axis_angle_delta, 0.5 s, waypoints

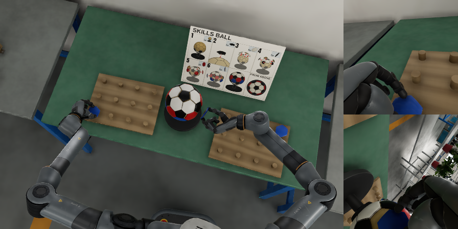R 588 -18 962, 57 80 -19, -81 51 -28, 20, tips 16 21 123, 26 71 125, 6 45 64, -14 43 56. L 580 510 827, 18 -37 -91, -84 -54 5, 20, tips 16 -21 124, 26 -71 125, 6 -45 64, -14 -43 57. Base. Camera 103 66 2334, 32 5 -95, 14 -99 0

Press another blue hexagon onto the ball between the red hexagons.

right position: 0.3 1.0 -1.0; rotation: -0.58 -0.23 0.78 2.0; gripper: 0.5; thumb: 0.2 0.6 0.0; index: 0.0 -0.6 -0.1; middle: 0.0 0.0 0.2; ring: 0.0 -0.1 0.2
left position: 0.0 0.0 -0.2; rotation: 0.05 0.23 -0.97 0.5; gripper: 0.5; thumb: 0.1 -0.7 -0.1; index: -0.1 0.7 -0.2; middle: 0.0 0.0 0.1; ring: 0.0 0.0 0.0
base: 0.0 0.0 -0.1
